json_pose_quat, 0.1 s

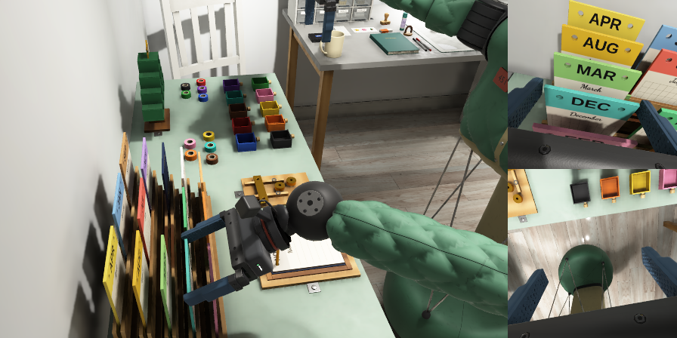R 609 -205 314, 0 0 -100, 0 -100 0, 110. L 995 323 161, 90 -7 -42, -8 -100 0, 110. Camera 1006 752 684, -19 -76 -62, -97 24 1
{"right": {"position": [0.609, -0.205, 0.314], "rotation": [0.001, 1.000, 0.000, -0.001], "gripper": 0.110}, "left": {"position": [0.995, 0.323, 0.161], "rotation": [0.020, 0.843, -0.034, 0.536], "gripper": 0.110}}

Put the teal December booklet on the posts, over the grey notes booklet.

{"right": {"position": [0.608, -0.205, 0.314]}, "left": {"position": [0.997, 0.323, 0.152]}}
